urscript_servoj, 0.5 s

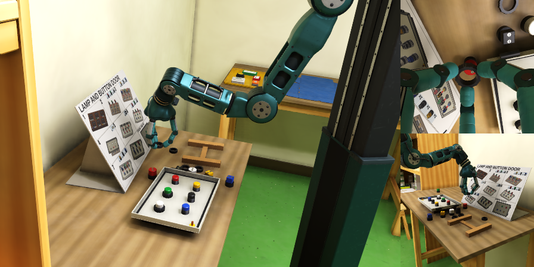R joints 19 16 90 -31 -79 -130, 469 -194 114, 0 0 -100, -33 94 0, 26, tips 0 -21 152, 19 11 152, -18 10 152. Torso joints 843. Base. Camera 643 970 696, -24 -88 -42, -97 22 9
servoj([0.3363, 0.2713, 1.5710, -0.5352, -1.3856, -2.2674])
rq_move(210)
set_thumb([0.000, -0.021, 0.152])
set_index([0.019, 0.011, 0.152])
set_middle([-0.018, 0.010, 0.152])
set_torso([0.843])
set_base([0.000, 0.000, 0.0000])

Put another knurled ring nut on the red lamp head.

servoj([0.3359, 0.2402, 1.6379, -0.4633, -1.3455, -2.4161])
rq_move(236)
set_thumb([0.000, -0.014, 0.148])
set_index([0.009, 0.005, 0.147])
set_middle([-0.008, 0.005, 0.147])
set_base([0.000, 0.000, 0.0002])
